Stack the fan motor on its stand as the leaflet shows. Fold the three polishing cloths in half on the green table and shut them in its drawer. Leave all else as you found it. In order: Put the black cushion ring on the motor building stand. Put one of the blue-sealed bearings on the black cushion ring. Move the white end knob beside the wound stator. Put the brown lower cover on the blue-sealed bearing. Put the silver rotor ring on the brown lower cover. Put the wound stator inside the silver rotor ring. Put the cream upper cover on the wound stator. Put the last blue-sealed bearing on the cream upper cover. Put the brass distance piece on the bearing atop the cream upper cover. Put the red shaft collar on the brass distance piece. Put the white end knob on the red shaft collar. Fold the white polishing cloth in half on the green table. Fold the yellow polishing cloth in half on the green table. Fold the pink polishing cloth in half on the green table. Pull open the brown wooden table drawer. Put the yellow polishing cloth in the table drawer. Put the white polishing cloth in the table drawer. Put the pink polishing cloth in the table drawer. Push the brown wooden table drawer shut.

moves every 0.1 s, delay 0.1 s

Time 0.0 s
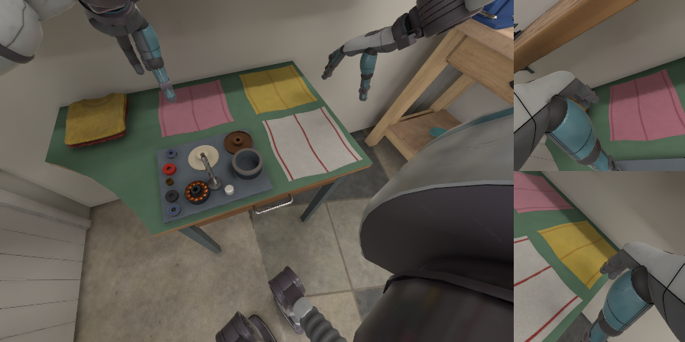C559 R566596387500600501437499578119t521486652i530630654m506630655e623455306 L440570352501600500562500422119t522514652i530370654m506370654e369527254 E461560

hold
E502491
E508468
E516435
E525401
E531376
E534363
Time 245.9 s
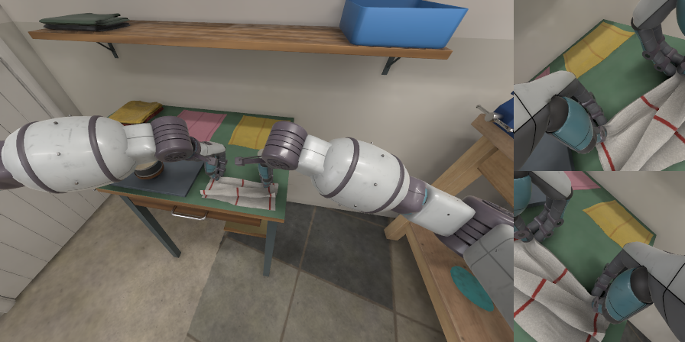C546 R505622356500600493495507600000t522551651i530569653m506567653e614594297 L463624364499600498468498405000t522449651i530430653m506430653e351557289 E502546

Rt502517493m500496498
Ri500487495 Li500512496
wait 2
Lt502484494
R500497500 L500498500
R500494500501500500500 L500495500501500500500e499494500
R500491499502500500500 L500491499i499513495m501505499
R500488498502500500500 L500487499501500499500
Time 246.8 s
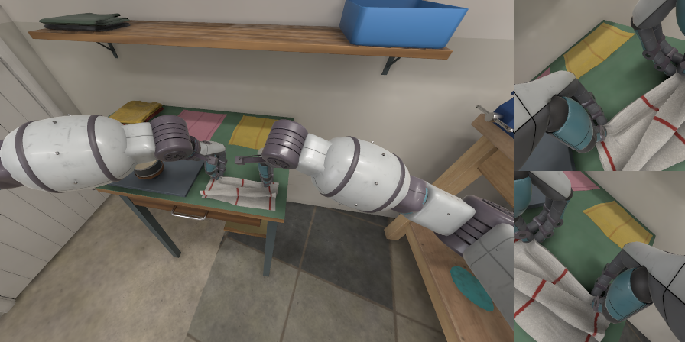C546 R505621356500600494495506600000t522551651i530569654m505566652e614594298 L463623364499600499468499405000t522449651i530430654m506431652e351556289 E502546

R499487498502500500500 L500486499
R499486499 L500486499
R500487499501500500500 L500487499501501500500
R500486500501500500500 L500487500
R500486499501500500500e500492505 L500487499
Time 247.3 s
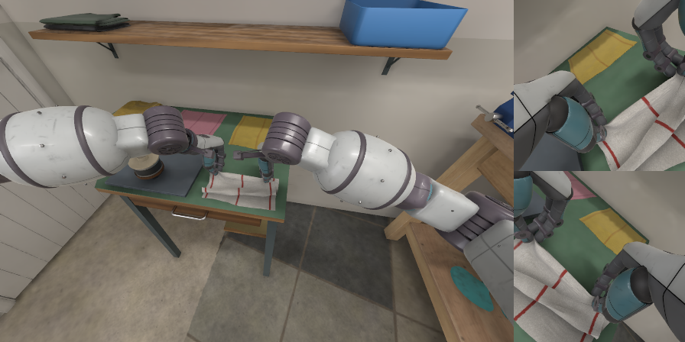C546 R505615356500600497495503600000t522551651i530569654m505566652e613592299 L463616364500600500467500405000t522449651i529430654m506432653e349553288 E502546

R500486499501500500500e501491505 L500486499
R500487499501500500500 L500486499
R500487499 L500487500
R499487499501500500500 L499487499501499500500
R499487499 L499487499
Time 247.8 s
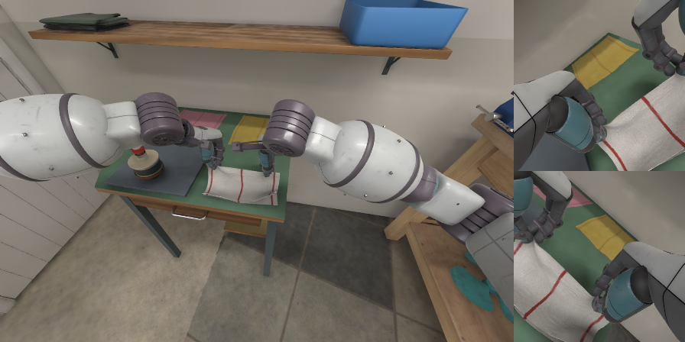C546 R505607355500600499495501600000t522551651i530569654m505566652e613588301 L463608363500600501467501406000t522449651i529430654m506432653e349551288 E502546

R500487499501500500500 L500486499e499492500
R500487499 L500486500e500491501
R500486499501500500500 L500487500e499493500
R500486499 L500487499500500499500e498495498
R500487499501500500500 L500487499e499495499
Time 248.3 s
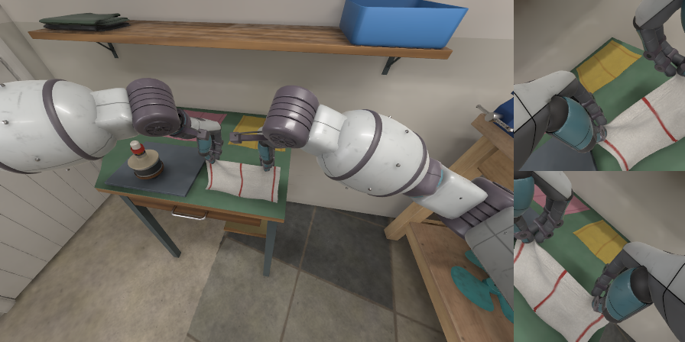C546 R505600355500600500495500600000t522551651i530569654m505566652e612585303 L463601363500600502468502405000t522449651i529430654m506432653e348547288 E502546

R500487498 L500487499501500500500e498493499
R500487498501500500500 L500487499e498495499
R500486499 L500486500e498495499
R500487500501500500500 L500487499
R500488500 L500488499
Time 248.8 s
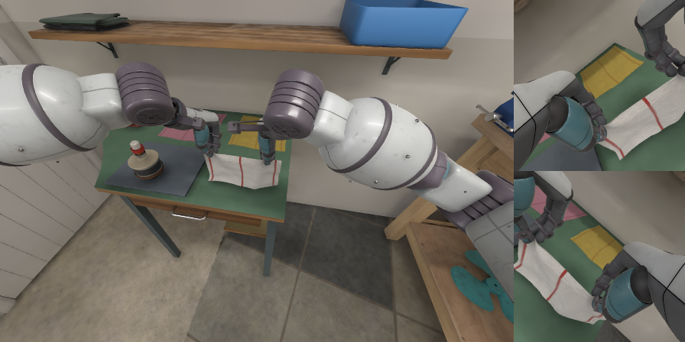C546 R505593354499600502495498600000t522551651i530569654m505566652e612582305 L463594363501600503468503405000t522449651i529430654m506432653e348544287 E502546

R500490499 L500490499
R500492499 L500492500
R500496500501500500500 L500495500
hold
R500500500
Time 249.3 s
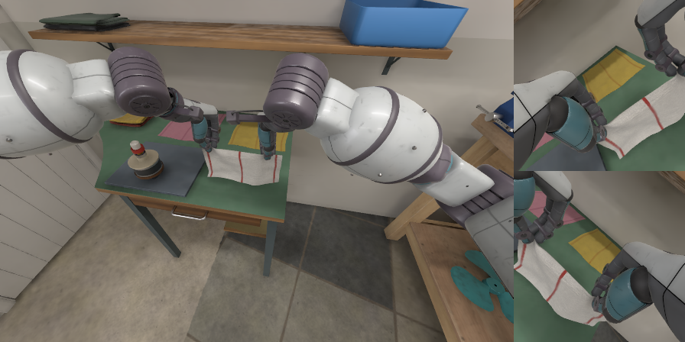C546 R505588354500600503495497600000t522551651i530569654m505566652e611580306 L463589362501600503468503405000t522449651i529430654m506432653e348542287 E502546

hold
hold
L500500500501500499500
hold
L500500500500500500500
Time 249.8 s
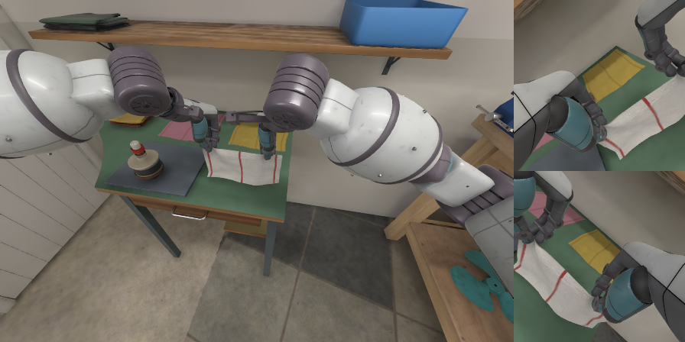C546 R505588354499600504495496600000t522551651i530569654m505566652e611580306 L463589362501600503468504405000t522449651i529430654m506432653e348543287 E502546

hold
hold
hold
hold
hold
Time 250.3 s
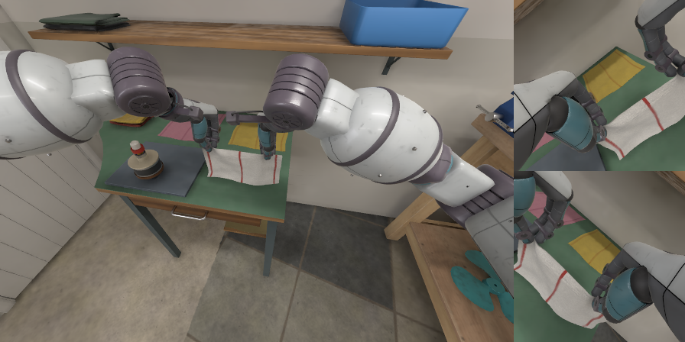C546 R505588354499600504495496600000t522551651i530569654m505566652e611580306 L463589362501600503468504405000t522449651i529430654m506432653e348543287 E502546

hold
hold
hold
hold
hold
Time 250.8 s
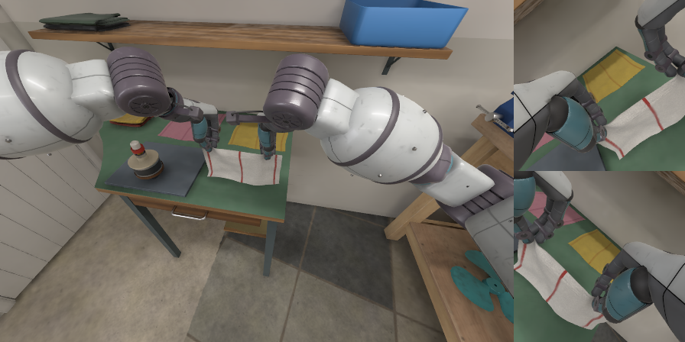C546 R505588354499600504495496600000t522551651i530569654m505566652e611580306 L463589362501600503468504405000t522449651i529430654m506432653e348543287 E502546

hold
hold
hold
hold
hold
hold
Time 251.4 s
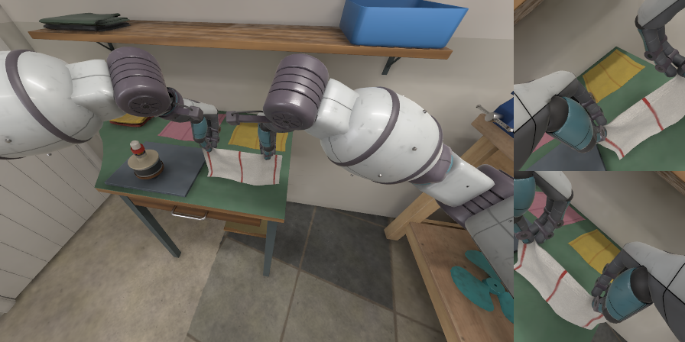C546 R505588354499600504495496600000t522551651i530569654m505566652e611580306 L463589362501600503468504405000t522449651i529430654m506432653e348543287 E502546

hold
R500503500 L500503500
R500505500499500500500 L500506500
R500509499498500500500 L500509499499500500500
R500511499 L500511500498500501500
R500512500498500500500e502504497 L500512500
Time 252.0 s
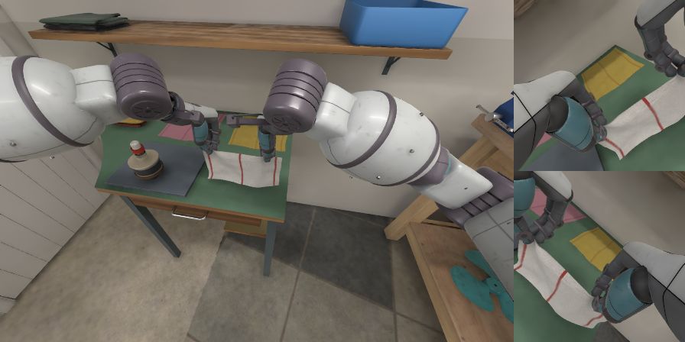C546 R505591354499600502495498600000t522551651i530569654m505566652e611581306 L463592362501600502468503405000t522449651i529430654m506432653e348544287 E502546

R500512502e502502498 L500512501498500501500
R501511503499500500500 L500511503
R501510504499500500500 L501510505499500500500
R501510506498500500500 L501509507499500500500
R501509508 L501509507
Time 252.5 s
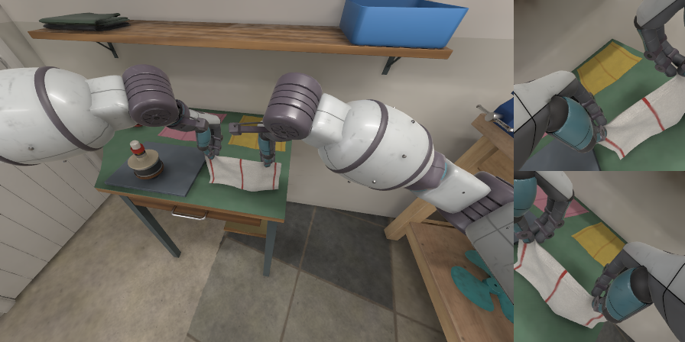C546 R505597355500600499495501600000t522551651i530569654m505566652e612583304 L463598363500600500468500405000t522449651i529430654m506432653e349546288 E502546

R502509509499500500500 L501509508499500501500e505500506
R502509508 L502509509e506499507
R502509508499500500500 L502508509499500500500
R502509508 L502509508499500500500
R501509509499500500500 L501509508499500500500
